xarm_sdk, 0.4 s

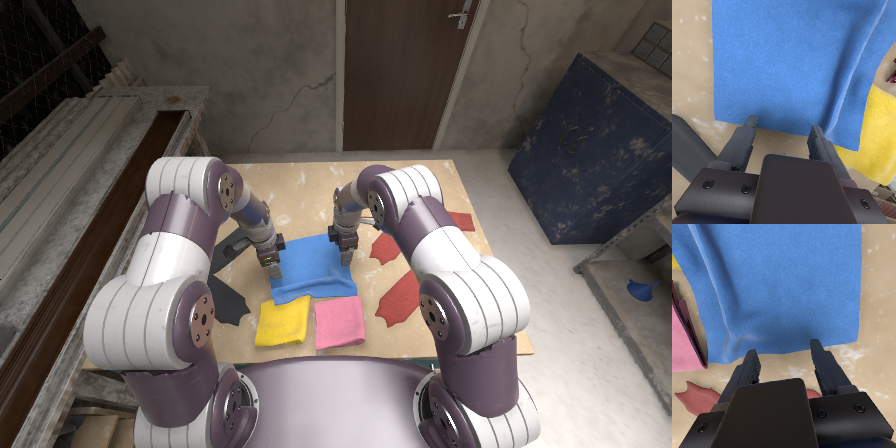R 481 -20 873, -2 5 -100, 98 22 -1, 66. L 438 175 875, 0 -6 -100, -96 -27 1, 66. Base. Head 0 52. Camera 19 1 1599, 62 0 -79, 0 -100 0
right.set_servo_cartesian([481.3, -20.1, 873.1, -179.3, -3.1, 102.4])
right.set_gripper_position(594)
left.set_servo_cartesian([438.1, 175.5, 875.0, 179.3, -3.2, -74.2])
left.set_gripper_position(599)
base.move(0.0, 0.0, 0.0)
head.move(0.0, 51.9)

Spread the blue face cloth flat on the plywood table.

right.set_servo_cartesian([484.0, -7.9, 844.9, -179.4, -0.1, 103.5])
left.set_servo_cartesian([441.7, 166.4, 844.6, 179.5, 0.7, -75.2])
